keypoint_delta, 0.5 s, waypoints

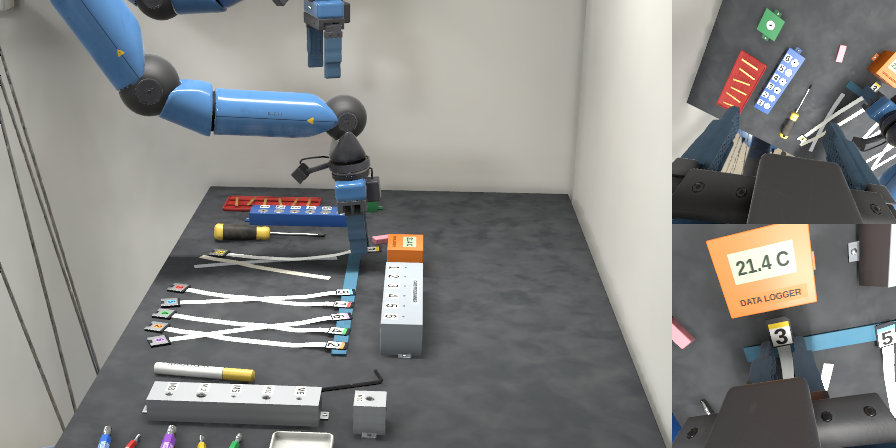R 39 673 1793, 12 99 -1, -9 0 -100, 23. L -23 413 2031, 0 100 0, 31 0 -95, 94. Camera 716, 0 33 94, 100 0 0

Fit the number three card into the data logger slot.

R505499500498500476502501522 L500500500
